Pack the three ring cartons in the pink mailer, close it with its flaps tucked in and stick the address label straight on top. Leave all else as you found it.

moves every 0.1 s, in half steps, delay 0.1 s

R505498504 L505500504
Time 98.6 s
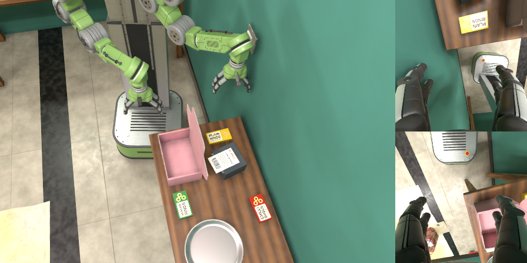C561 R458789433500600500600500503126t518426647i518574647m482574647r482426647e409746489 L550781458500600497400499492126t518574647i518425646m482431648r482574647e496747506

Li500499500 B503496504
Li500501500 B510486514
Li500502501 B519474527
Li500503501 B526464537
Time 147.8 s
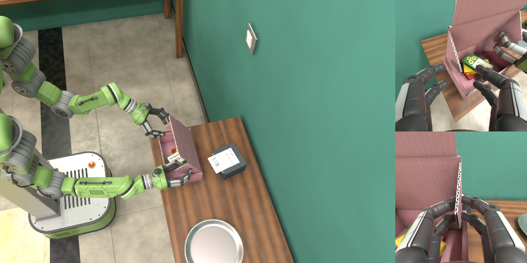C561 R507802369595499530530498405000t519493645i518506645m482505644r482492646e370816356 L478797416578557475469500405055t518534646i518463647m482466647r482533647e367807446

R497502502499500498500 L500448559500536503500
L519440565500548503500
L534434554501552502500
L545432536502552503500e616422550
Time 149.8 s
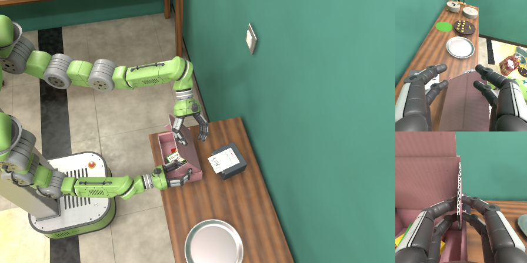C561 R507802370595499530530497405000t519494645i518506645m482505645r482493645e370815356 L509761384520563425408486463052t518534647i518465646m482466647r482534647e422746440

hold
hold
Ri500467478m500474486
L493502500
hold
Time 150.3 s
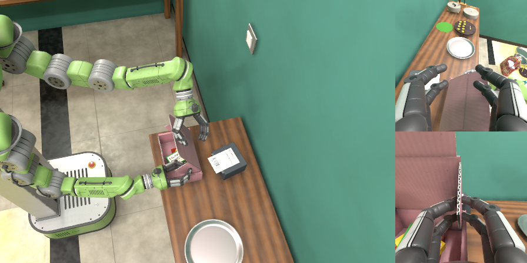C561 R507802370595499530530497405000t519494645i518506645m482505645r482493645e370815356 L509762384521563425408487463052t518534647i518465646m482466647r482534647e422746440

hold
hold
L476514497502490496500
L455530492503482490500
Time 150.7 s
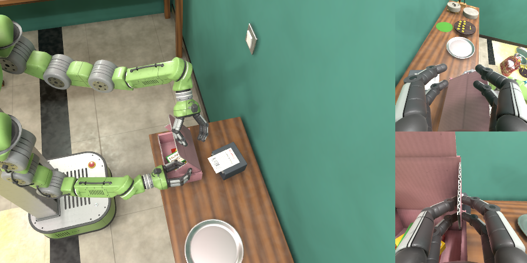C561 R507802370595499530530497405000t519494645i518506645m482505645r482493645e370815356 L509762383521563425408487463052t518534647i518465646m482466647r482534647e422747440

R498500501 L448542493497490492500e459600497
L456546497491504494500e471576511
Re512502499 L467556506487512495500e481564518
L478558513485514493500r500502500
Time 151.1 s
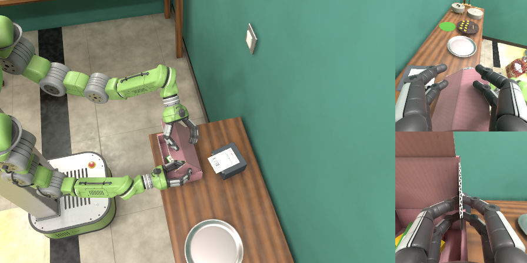C561 R506803370595499531531497405000t519494645i518506645m482506646r482493645e370816356 L500769382529560426410491457052t518534647i518465646m482466647r482532646e414767440

L485558520488512494500r500503500
L490552524490508493500r500503500
L496546525494504492500r500503501
L501540522496502491500
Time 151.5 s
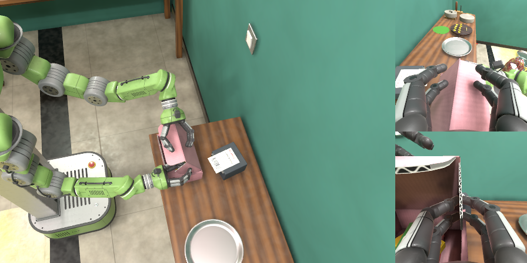C561 R507803370595499531530497405000t519493645i518506645m482506646r482493645e370816356 L497779385526552418407492465052t518534647i518465646m482466647r482535646e409777444

L502536520497500490500
L504532519497500490500r500497500
L502520513500500493500
Lr500495499
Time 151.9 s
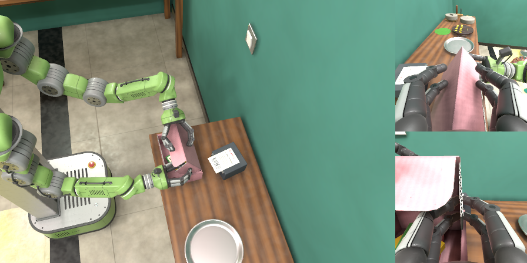C561 R507803370595499531530497405000t519493645i518506645m482506646r482493645e370816356 L498786389529547417406497466052t518534647i518465646m482466647r482539647e407783447

Lr500494499
Lr500493499
Rt500517491i500475485m500479490r500527483 Lr500493499
Rt500506497i500491496m500492497r500510495 Lr500492499
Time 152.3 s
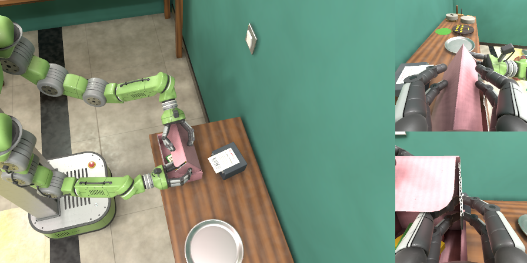C561 R507803370595499530530497405000t519493645i518506645m482506646r482493645e370816356 L498787390530547417406499466052t518534647i518465646m482466647r482538647e406783447

Rt500499500i500501500m500501500r500499500 Lm500501499r500492499
Rt500499500i500501500r500499500 Lr500492499
Rt500499500i500502500m500502500r500499500 Lr500492499
Rt500499500i500502500m500502500r500499500
